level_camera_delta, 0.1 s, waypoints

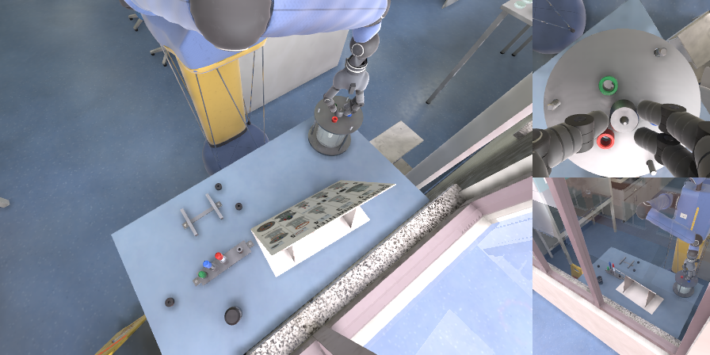R 283 718 629, 3 100 0, 100 -3 -7, 27, tips 0 -25 176, 15 25 178, -15 25 178. Base. Camera 922, 0 90 43, 100 0 0

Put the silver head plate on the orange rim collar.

R494464496500500500504t500499500i500502500m500502500 B500500500
